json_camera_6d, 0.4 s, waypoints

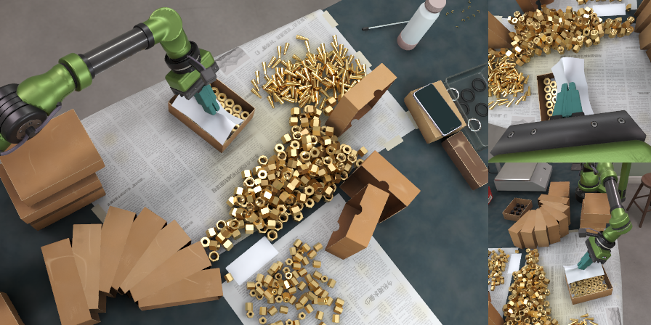R -71 -119 1166, 34 62 71, -63 71 -32, 2. Camera 1188, 11 -31 -94
{"arm": {"position": [-0.071, -0.119, 1.166], "rotation": [0.700, 0.337, -0.630, -0.628, 0.711, -0.318], "gripper": 0.002}}

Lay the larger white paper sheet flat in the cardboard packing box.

{"arm": {"position": [-0.063, -0.145, 1.177], "rotation": [0.708, 0.322, -0.629, -0.611, 0.726, -0.316], "gripper": 0.004}}
